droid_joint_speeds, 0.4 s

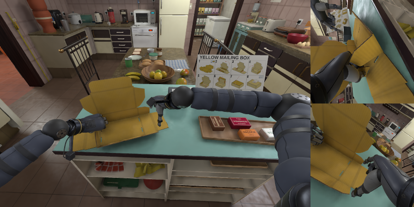R joints 80 57 -85 120 48 -63 73, 541 -167 105, 10 18 -98, 99 4 11, 68, tips 16 -10 123, 15 102 124, 6 43 75, -10 41 66, -21 39 60. L joints 55 41 -65 96 66 -40 -55, 621 101 27, 65 0 -76, -1 100 -1, 0, tips 12 -41 123, 18 -53 125, 4 -53 123, -12 -54 120, -29 -51 109. Torso joints 654. Base. Head -19 40. Camera 126 -28 536, 73 -25 -64, -32 -95 0

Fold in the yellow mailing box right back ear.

[-0.07, -0.05, 0.05, -0.30, 0.20, 0.23, -0.09, 0.59, -0.002, 0.019, -0.021, -0.002, -0.022, -0.031, 0.000, 0.000, 0.000, 0.000, 0.000, 0.000, 0.000, 0.000, 0.000, 0.00, 0.00, 0.00, 0.00, 0.00, 0.00, 0.00, 1.00, 0.000, 0.000, 0.000, 0.000, 0.000, 0.000, 0.000, 0.000, 0.000, 0.000, 0.000, 0.000, 0.000, 0.000, 0.000, 0.000, 0.000, 0.000, 0.000, 0.00, 0.00]
